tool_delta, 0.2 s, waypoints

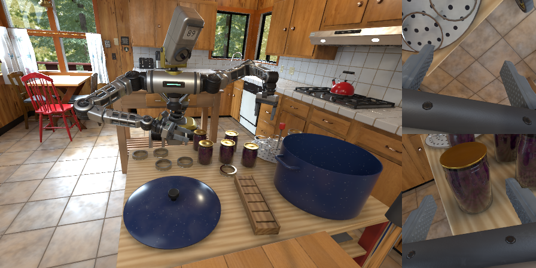R -46 408 892, 97 26 -5, -5 0 -100, 88. L 368 332 1039, 1 100 0, -73 0 69, 85. Base. Camera 482, 2 41 91, 100 -5 0

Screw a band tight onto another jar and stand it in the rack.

R500500499500500500500 L565510498500501496500 B500500500
